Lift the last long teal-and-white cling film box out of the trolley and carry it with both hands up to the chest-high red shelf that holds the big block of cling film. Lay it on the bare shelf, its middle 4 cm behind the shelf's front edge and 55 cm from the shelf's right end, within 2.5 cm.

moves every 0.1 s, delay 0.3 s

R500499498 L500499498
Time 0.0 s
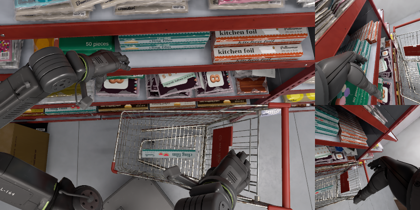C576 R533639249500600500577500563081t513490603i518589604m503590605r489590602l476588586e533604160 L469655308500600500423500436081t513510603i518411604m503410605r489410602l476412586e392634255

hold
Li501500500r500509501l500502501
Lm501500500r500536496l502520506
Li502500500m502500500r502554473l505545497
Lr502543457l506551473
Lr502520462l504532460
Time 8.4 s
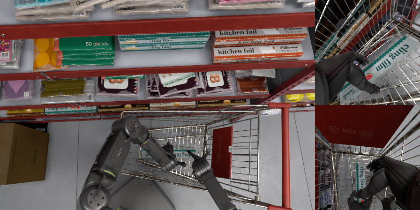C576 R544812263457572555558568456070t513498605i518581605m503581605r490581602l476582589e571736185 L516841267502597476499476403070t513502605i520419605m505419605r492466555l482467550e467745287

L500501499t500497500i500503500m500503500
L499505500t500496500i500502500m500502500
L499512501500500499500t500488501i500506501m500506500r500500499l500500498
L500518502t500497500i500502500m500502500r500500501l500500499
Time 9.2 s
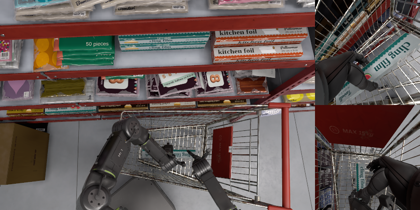C576 R544812263457572555558568456070t513498605i518581605m503581605r490581602l476582589e571736185 L516847267502597476499476403060t513496605i520424605m505423605r492466555l482467549e467748285

Lt500495500i500506500m500505500
Li500505500m500505500
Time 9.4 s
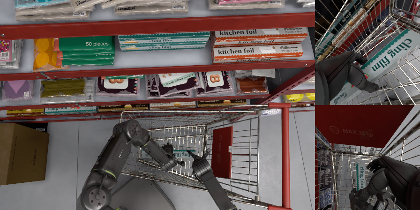C576 R544812263457572555558568456070t513498605i518581605m503581605r490581602l476582589e571736185 L516850267502597476499476403059t513496605i520424605m505425605r492466556l482467550e468749284

Lt500496500i500499500m501500500
Lt500496500m500499500
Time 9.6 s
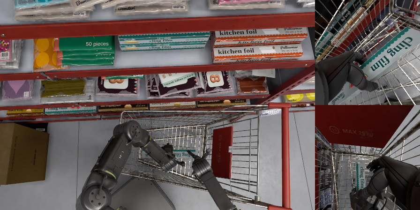C576 R544812263457572555559568457070t513498605i518581605m503581605r490581602l476582589e571736185 L516851268502597476499476403052t513493605i520429606m505428605r492467555l482467550e468751283

Lt500496500
Lt500496500
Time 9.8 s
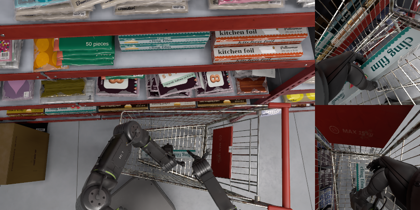C576 R544812263457572555558568457070t513498605i518581605m503581605r490581602l476582589e571736185 L516851268502597477499477403048t513489605i520428606m506428605r492467555l482467550e468751283

Lt499496500
Lt500498500i500501500m500502500
L499503499t500489498i500506500m500506499r500499499l501500499
Lt501481496i499510499m500510498r500500497l501500498
R499498501500500499500 L499502499498499498500t501478495i499510499m500511498
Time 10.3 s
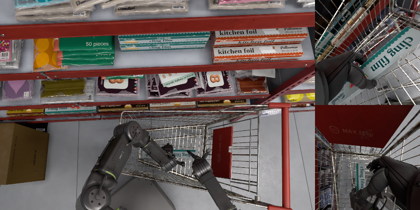C576 R544812263457572555558568457070t513498605i518581605m503581605r490581602l476582589e571736185 L516851268502597477499477403045t513486605i520429606m505429605r492466555l482467550e468751283

R498496502499499499500 L499501499497499497500t501476494i499511499m500511498l501500498e498498502
R495491506498498497500 L499498501496499494500r500500498l500500498
R492486510496496495500 L498494504494499491500r500500498
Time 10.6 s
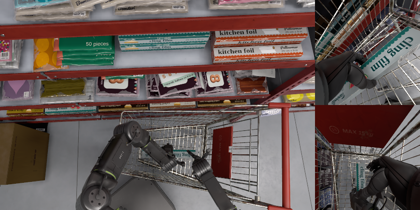C576 R544812263457572555559568456070t513498605i518581605m503581605r490581602l476582589e571736185 L516851268502597476499476403043t513486605i520431605m505431605r492466553l483467548e468751283

R491484512496496495500 L496489506492499487500i500509499r500500498l500500498
R491484512496496495500 L495484509490498485500r500500498
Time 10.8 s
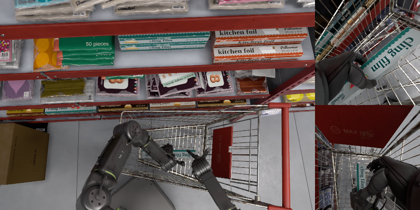C576 R543811264457573554560567456070t513498605i518581605m503581605r490581602l476582589e570735186 L516851268504597475499475403042t513486605i520432605m505432605r492466553l483467547e467750283

R494488508497497496500 L494481510490499483500
R496493504 L494479510490499482500i499510499m500511498r500500498l500499498
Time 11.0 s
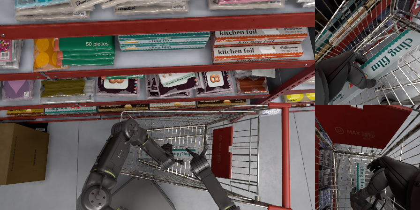C576 R542808267458576550563564456070t513498605i518581605m503581605r490581602l476582589e568733189 L516849269511595470498471404041t513485604i520431605m505431605r492466551l482467546e463749286

L493479510490500482500
L492480509490501482500
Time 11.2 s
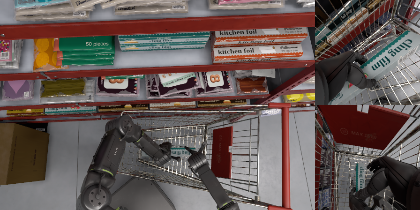C576 R540806269459578548566561456070t513498605i518581605m503581605r490581602l476582589e566731192 L515846271520591465495465406041t513485604i520431605m505431605r492466550l483467546e457746288

L491481509490502482500r499499498l500499499
L489482509491502482500
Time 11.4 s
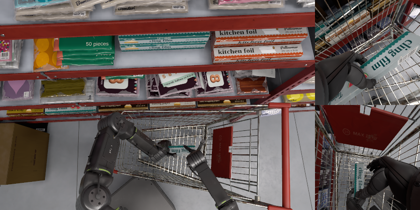C576 R540805269460579547567560456070t513498605i518581605m503581605r490581602l476582589e566731193 L514842272530586459492460409041t513485604i520431605m505431605r492466549l482467544e449744290

L489483509492502482500e459497495
L489485508493502484500e461501492
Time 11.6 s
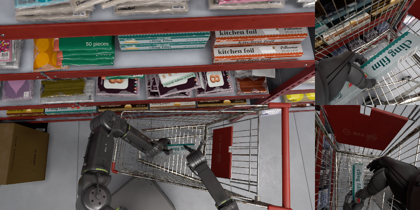C576 R540805269460579547567560456070t513498605i518581605m503581605r490581602l476582589e566731193 L513839274539580454486456411041t513485604i519431605m505431605r492466549l482466544e442742291

L491488506495502487500
L494492504497501491500
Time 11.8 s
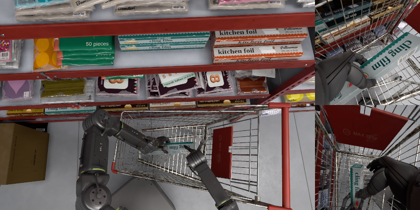C576 R540805269460579547567560456070t513498605i518581605m503581605r490581602l476582589e566731193 L512835275546573449480453414041t513485604i519431605m505431605r491466548l482466543e435741291

L497495502498501495500
L498498501499500497500
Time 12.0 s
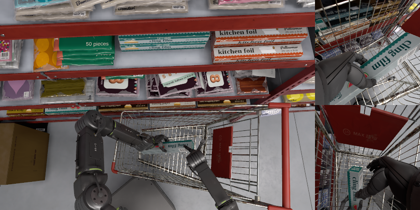C576 R540806269460579547567560456070t513498605i518581605m503581605r490581602l476582589e566731193 L510833277551567446475451416041t514485604i519431605m505431605r491466547l482466543e429741289

hold
hold
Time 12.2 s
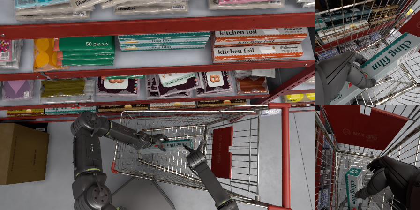C576 R540805269460579547567560456070t513498605i518581605m503581605r490581602l476582589e566731193 L509832277554564445473451417041t514485604i519431605m505431605r491466547l482466543e427741289

hold
Lt499478495r500499500l500499499
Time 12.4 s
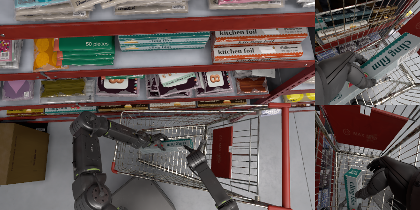C576 R540806269460579547567560456070t513498605i518581605m503581605r490581602l476582589e566731193 L509832277554563445472451417041t514485604i519431605m505431605r491466547l482466543e426741288

hold
R499499498
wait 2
R500499498
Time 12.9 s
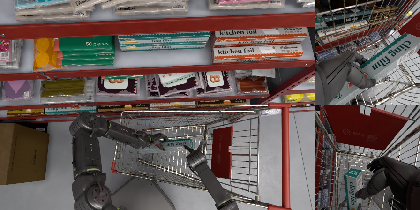C576 R540806269460579547567560456070t513498605i518581605m503581605r490581602l476582589e566731193 L509832277554563445472451417041t514484605i519431605m505431605r491465547l482465543e426741288

hold
hold
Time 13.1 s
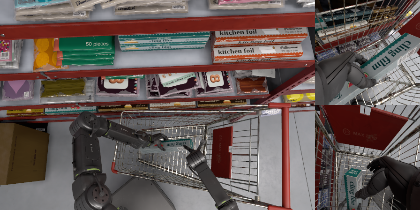C576 R540805269460579547567560456070t513498605i518581605m503581605r490581602l476582589e566731193 L509832277554563445472451417041t514484605i519431605m505431605r491465547l482465542e426741288

hold
R501501499500500501500 Lt498482496i501509499m500509498r500499500
R502504498499501503500 Lt497485496i501507499m500508498
R503510498498503507500 Lt497487497i501506499m500507498
R503516500497504510500 Lt498488498i500505500m500506499
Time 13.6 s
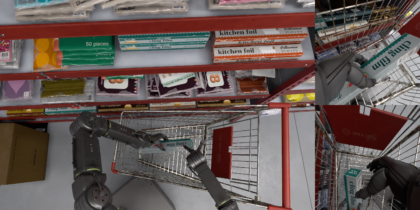C576 R540806269460578547566561456070t513498605i518581605m503581605r490581602l476582589e566731192 L509832277554563445472451417041t513485605i520431605m505431605r491465547l482465542e426741288

R498522507498504509500e484524504 Lt499489498i500504500m500505499
R492526513498503506500e472531509 Lt499490498
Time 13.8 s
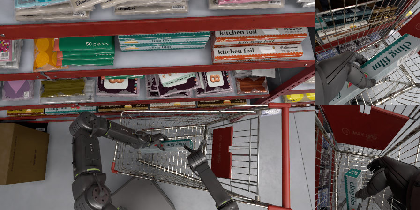C576 R540806269458578547565561455070t513498605i518581605m503581605r490581602l476582589e566731192 L509832277554563445472451417042t513485604i520431605m505431605r491464547l482465542e426741288

R485527517499502503500e464530513 Li500504500
R482525518t500503500i500496500m500498500r500498500e460523517 L500500499m500505499
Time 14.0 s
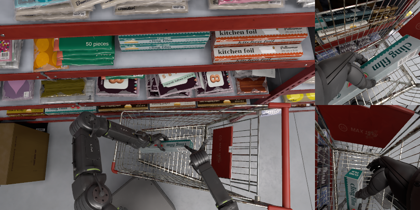C576 R541811269454576546558565452070t513498605i518581605m503581605r490581602l476582589e564736192 L509832277554563445472451417042t512485604i521431605m505431605r491464547l482465542e426741288

R483519516t500505500i500494500m500495500r500495500l500498501 Lt500491499i500503500
R486513512
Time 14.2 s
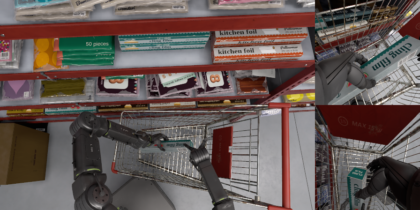C576 R538816273452575546556566450070t513498605i518581605m503581605r490581602l476582589e558742194 L509832277554563445472451417042t512485604i521431605m505431605r491464547l482465542e426741288

R492507507t500501500i500499500m500499500r500496500l501497501
R495503503t500503501i500497501r500495500l501494502
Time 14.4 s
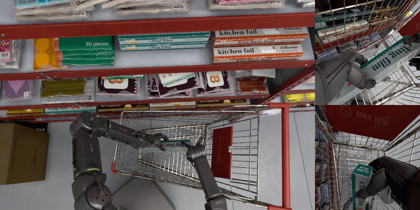C576 R535820276452575546556566450065t513501605i518577605m503579605r490579602l476581589e551744197 L509832277554563445472451417042t512485604i521430605m505430605r491464547l482465542e426741288

R497501501t500508501i499495501m500500499
Rm500499500
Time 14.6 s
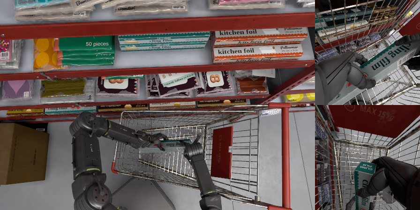C576 R534821278452575546556566450062t513503605i518577605m503577605r490576602l477579590e548745199 L509832278554563445473451417042t511485604i521430605m505431605r492464547l482465542e426741288

Lt502491499i499504500m500504500
Ri500497500
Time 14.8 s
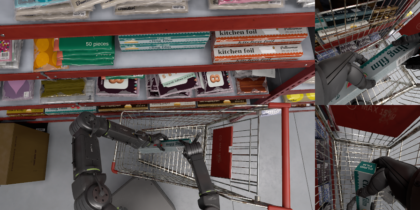C576 R534822278452575546556566450061t513504605i518577605m503577605r490574602l477576591e547745199 L509832278554563445473451417042t511485604i521430605m505431605r492464547l482465542e426741288

hold
Rt500505499i500496500m500499500
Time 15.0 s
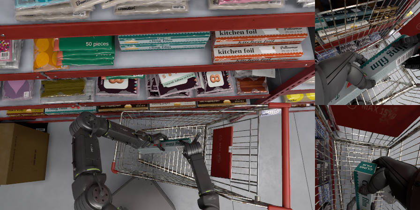C576 R534822278452575546556566450054t513509606i518574606m503577605r490572602l477575592e547745199 L509832278554563445473451417042t511485604i520430605m505431605r492464547l482465542e426741288

Rt500514498i499492500m500497500
Rt501520497i499488500m500495500
